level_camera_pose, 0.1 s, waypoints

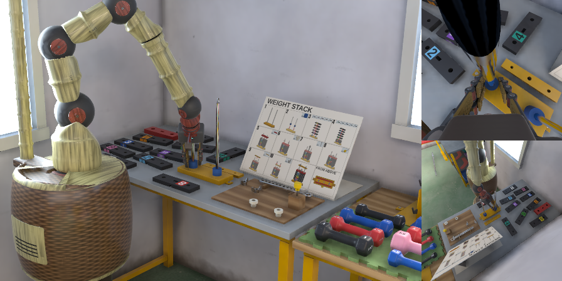R -59 793 2241, 3 87 50, 100 0 -6, 33. Base. Camera 1562, 0 30 95, 100 -1 0
R485698810503587550600500494033 B500500500

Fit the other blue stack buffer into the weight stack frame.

R485699810504587549600499494050
